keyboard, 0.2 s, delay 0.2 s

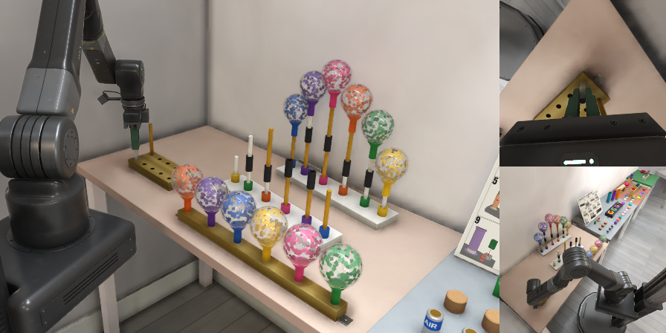R -327 581 1333, 0 100 0, -10 0 99, 10. Base. Camera 661, 2 43 90, 100 -4 0

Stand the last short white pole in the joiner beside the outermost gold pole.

> d28 r18 s19 e1 x10
